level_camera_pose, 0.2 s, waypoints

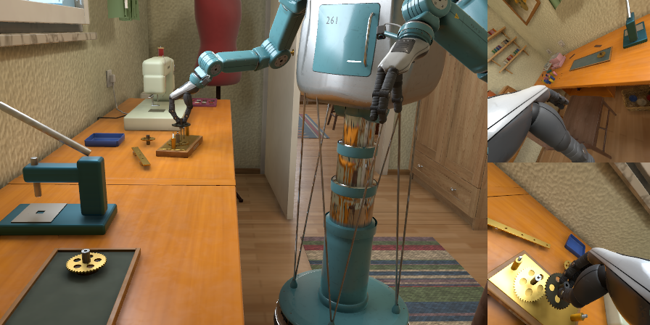R -217 308 1527, 0 100 0, -99 0 12, 5, tips 15 34 124, 24 54 125, 6 53 124. L 281 143 834, 0 100 0, 60 0 80, 96, tips 15 12 123, 21 -106 124, 4 -106 125. Base. Camera 413, 1 29 96, 100 -2 0
R446577632500600500401500512005t500500500i500500500m500500500 L570536459500600500560500580096t500500500i500500500m500500500 B500500500

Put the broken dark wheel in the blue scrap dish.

R446575632500600501401500512000t501509497i498493497m500496498
